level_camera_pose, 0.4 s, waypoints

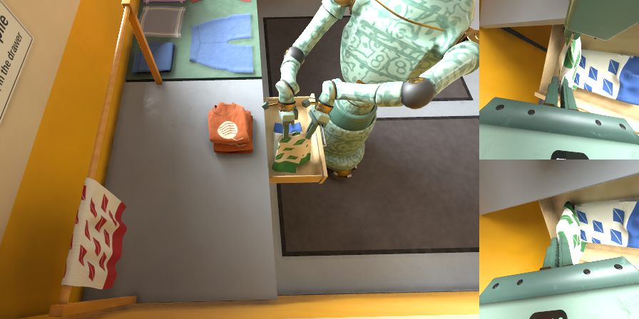R 186 1015 571, 5 85 -53, -1 53 85, 3. L 281 1015 571, -34 79 -51, -3 53 85, 7. Base. Camera 1896, -1 91 41, 100 1 0
R547754393505585447499553585003 L570754393466579449497553585007 B500500500

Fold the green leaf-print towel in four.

R546763405506584445499555584000 L570763405467578447497555584007
